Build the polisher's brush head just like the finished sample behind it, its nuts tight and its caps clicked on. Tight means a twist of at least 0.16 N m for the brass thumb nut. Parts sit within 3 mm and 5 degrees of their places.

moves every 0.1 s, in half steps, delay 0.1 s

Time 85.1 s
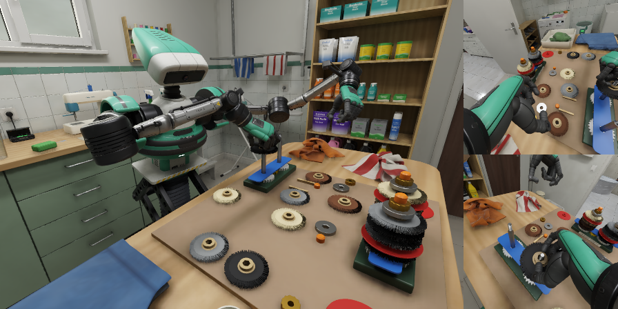C520 R524568441510591541597500476014t517526607i518566608m506545565r490542557l478542552e429536372 L584548443458591497494500600024t517480606i517426608m506456574r490460566l479461560e551546515

R498554499
R500562500
R500562500
R500550500
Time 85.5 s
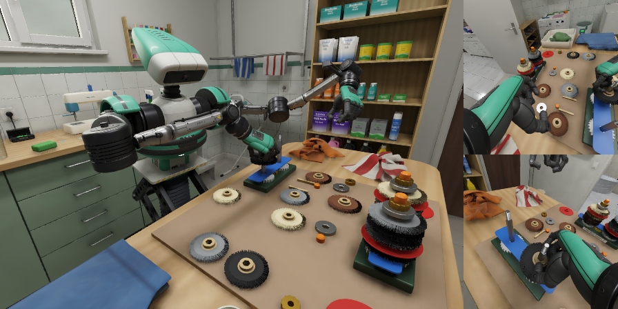C520 R524580441510591541597500476014t517526607i518566608m506545565r490542557l478542552e429542371 L584548443458591497494500600024t517480606i517426608m506456574r490460566l479461560e551546515

R498534499
R500522500498498499500
R500518500t500502499i500497499l500500501
R500510500t500501500i500499500l500500501
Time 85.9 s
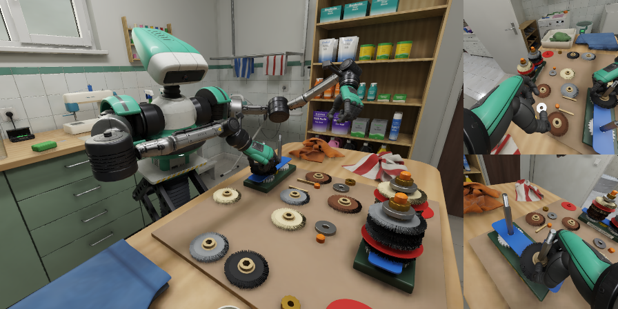C520 R524587441510591541597500477014t517526607i518566608m506545565r490542557l478542552e429545371 L584548443458591497494500600024t517480606i517426608m506456574r490460566l479461560e551546515

Rt500499500i500501500l500500499
R500500500500502500500t500498500l500500499
Rt500497500i500502500
Rt500497500i500503500
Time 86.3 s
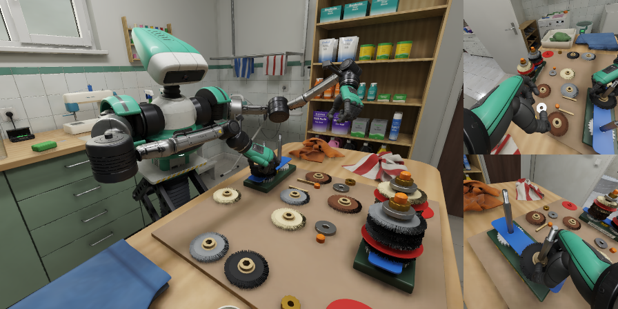C520 R524588441510591541597500476016t517525607i518567608m506545565r490542557l478541552e429545371 L584548443458591497494500600024t517480606i517426608m506456574r490460566l479461560e551546515

Rt499495500i499506500m500500501r500500501l501500501
Rt499497500m500499505r500500502l500500503
R497494501m500500506r500498506l501498505 L500496500
R497486501m500500506l500499503 L500486500
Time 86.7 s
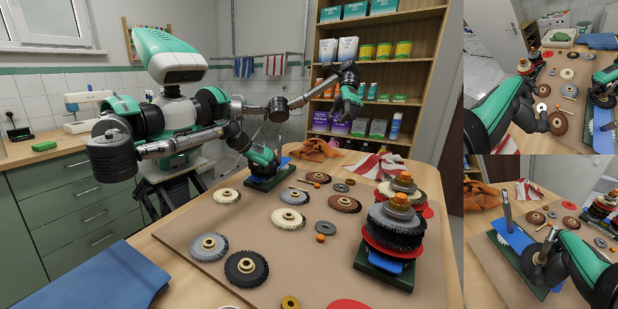C520 R524588441510591541597500476023t516520607i517573608m506544568r490542559l478541554e429545371 L584548443458591497494500600024t517480606i517426608m506456574r490460566l479461560e551546515

R500470500m500500504r500500504e499478497 L499472502
R500450500t500500499m500499503r500500502l500500502 L499458502
R499430502r500500502 L499452502
R499412502r500500502 L498458499
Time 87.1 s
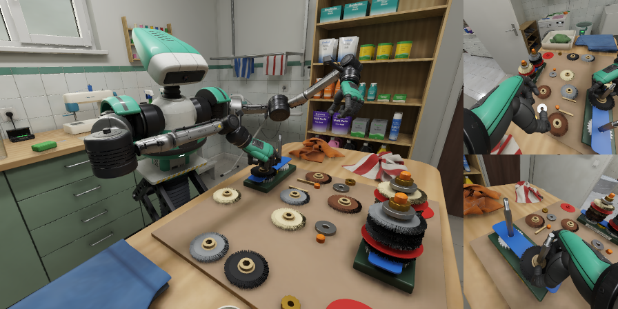C520 R524580441510591541597500476023t516520606i517573608m506544574r490540564l478540557e429540371 L585541443458591497494501600024t517480606i517426608m506456574r490460566l479461560e551542512

R499404502l500500501e505452507 L497474501
R500400500r500500501e502452505 L499488502
R499404502l501500501e506454510
R499416502e508462511
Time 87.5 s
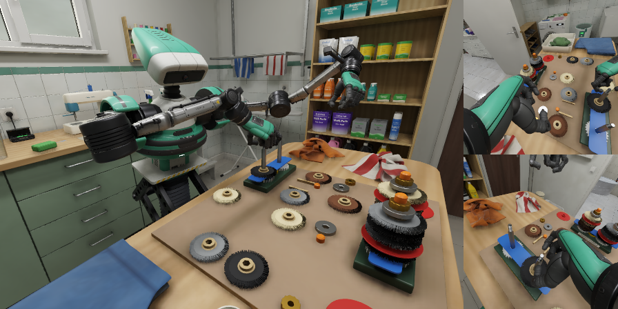C520 R523560441511591541597499476023t516520606i517573608m506543574r490540566l478540558e430530373 L584536443458591497494500600024t517480606i517426608m506456574r490460566l479461560e550539511

R500430500
R500452500l500499501
R500472500
hold
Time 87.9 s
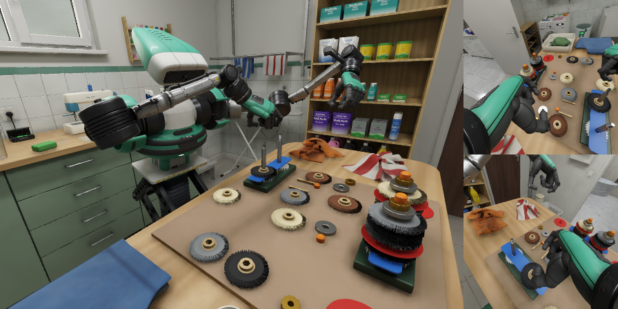C520 R523547441510591541597500476023t516520606i517573608m506543574r490540566l479539559e431526374 L584536443458591497494500600024t517480606i517426608m506456574r490460566l479461560e550539511

hold
hold
B499500499
B497502493
R497498501 B494505483
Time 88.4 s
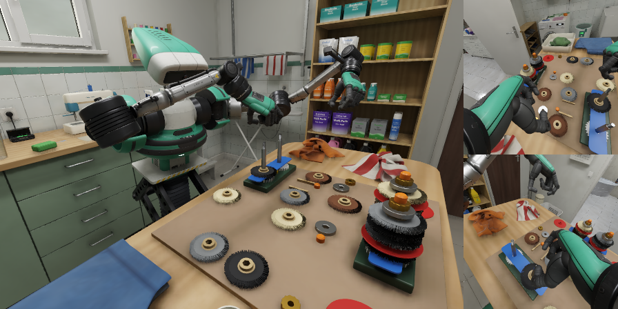C520 R523546440510591541597500476023t516520606i517573608m506543574r490540566l478539560e430526375 L584537443458591497494500600024t517480606i517426608m506456574r490460566l479461560e550539511

B490507473
B486510464
B482513455
B479515446
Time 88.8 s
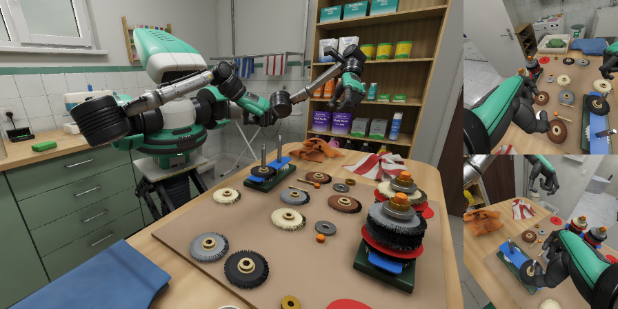C520 R518546438514591540595500467023t516520606i517573608m506543574r490540566l478539560e417525382 L579537435458591501503500600024t517480606i517426608m506456574r490460566l479461560e551539505

B476517438
B474519432
B472521426
B471522422
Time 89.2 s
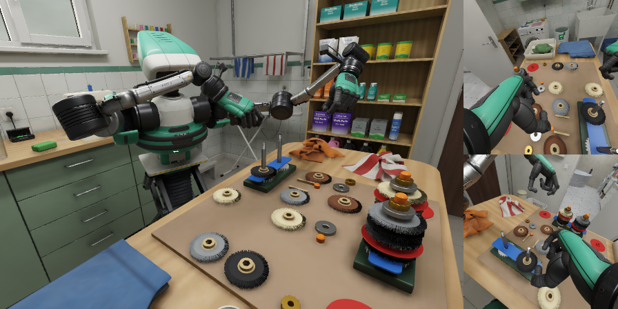C520 R505546435521591536587500451023t516520606i517573608m506543574r490540566l478539560e395525399 L565536421459591509521500598024t517480606i517426608m506456574r490460566l479461560e551539494

B469524419
B469524418
B469524417
R502500501 B469524417
